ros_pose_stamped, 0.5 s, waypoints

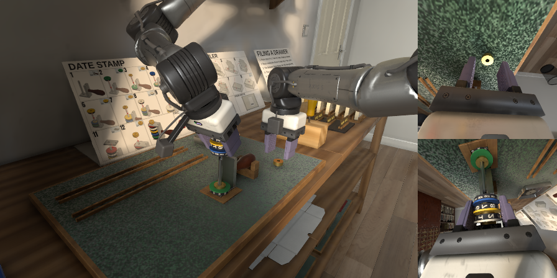R 341 -95 955, -55 -1 -84, 2 -100 0, 46. L 142 -64 883, 0 0 -100, 3 100 0, 45. Base. Camera 719 208 1157, -69 -62 -37, -67 74 1
right_pose: {position: {x: 0.3412, y: -0.0954, z: 0.9551}, orientation: {x: 0.959, y: 0.007, z: -0.285, w: 0.002}}
right_gripper: {position: 0.0455}
left_pose: {position: {x: 0.1419, y: -0.0640, z: 0.8826}, orientation: {x: 0.017, y: 1.000, z: 0.000, w: 0.000}}
left_gripper: {position: 0.0448}
base: {forward: 0.0000, left: 0.0000, turn_left: 0.000}

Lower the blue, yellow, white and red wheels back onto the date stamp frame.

right_pose: {position: {x: 0.3415, y: -0.0949, z: 0.9464}, orientation: {x: 0.959, y: 0.008, z: -0.284, w: 0.002}}
right_gripper: {position: 0.0380}
left_pose: {position: {x: 0.1419, y: -0.0638, z: 0.8828}, orientation: {x: 0.017, y: 1.000, z: 0.000, w: 0.000}}
